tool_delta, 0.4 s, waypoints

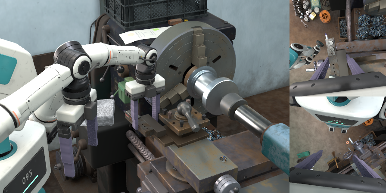R -167 731 1004, 0 100 0, 32 0 95, 128. L -6 900 1430, -1 100 1, 87 0 50, 68. Camera 1113, 0 49 87, 100 1 0

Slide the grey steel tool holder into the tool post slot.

R501499500500500500500 L498513501500500500490
